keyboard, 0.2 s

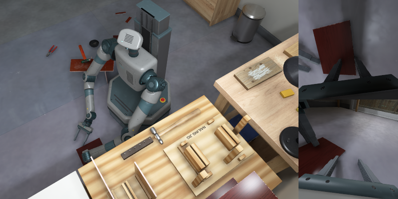R -553 1970 766, -42 58 -70, -86 0 51, 79. L -435 1966 609, -13 97 21, 51 25 -83, 52. Base. Camera 1987, 3 85 52, 100 -3 0

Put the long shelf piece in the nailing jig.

L> r4 x1
